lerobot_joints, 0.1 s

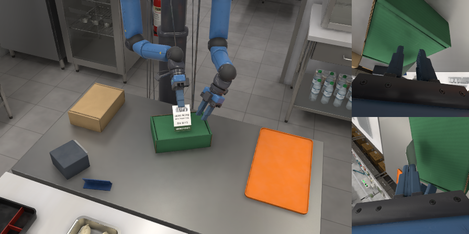R joints -37 -3 112 -23 -68 -60, 506 7 186, 73 10 -68, -67 -9 -73, 0. L joints -2 3 102 27 -87 -52, 510 103 126, 26 -46 -85, 84 54 -3, 28. Torso joints 816. Base. Camera 1646 -105 1111, -75 6 -66, 5 100 3
{"right_j1.pos": -37.4, "right_j2.pos": -2.8, "right_j3.pos": 112.3, "right_j4.pos": -23.2, "right_j5.pos": -68.1, "right_j6.pos": -59.6, "right_grip.pos": 0, "left_j1.pos": -1.8, "left_j2.pos": 3.0, "left_j3.pos": 102.0, "left_j4.pos": 26.6, "left_j5.pos": -87.5, "left_j6.pos": -51.8, "left_grip.pos": 30, "t1.pos": 816.1, "forward.pos": 0.0, "left.pos": 0.0, "turn_left.pos": 0.0}

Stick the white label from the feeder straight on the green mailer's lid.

{"right_j1.pos": -37.4, "right_j2.pos": -2.8, "right_j3.pos": 112.4, "right_j4.pos": -23.2, "right_j5.pos": -68.1, "right_j6.pos": -59.5, "right_grip.pos": 0, "left_j1.pos": -1.8, "left_j2.pos": 3.0, "left_j3.pos": 102.0, "left_j4.pos": 26.6, "left_j5.pos": -87.5, "left_j6.pos": -51.8, "left_grip.pos": 30, "t1.pos": 816.1, "forward.pos": 0.0, "left.pos": 0.2, "turn_left.pos": 0.0}
